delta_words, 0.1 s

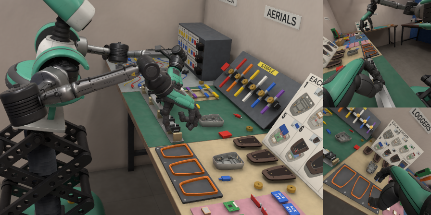R 69 498 940, 0 100 0, 95 0 30, 51, tips 16 14 124, 24 79 125, 6 80 125, -10 40 66, -21 39 60. L 16 586 1363, -45 85 -28, -23 19 95, 10, tips 15 -33 124, 22 -49 121, 4 -66 126, -10 -43 56, -22 -42 51. Base. Camera 670, 1 42 91, 100 -4 0

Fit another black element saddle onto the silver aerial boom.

R right 0 close 1t500501500i500500500m500500500l500500500 L right 0 tipaway 0 close 10t496480492i500500500m501520490r500500500l500500500 B500500500
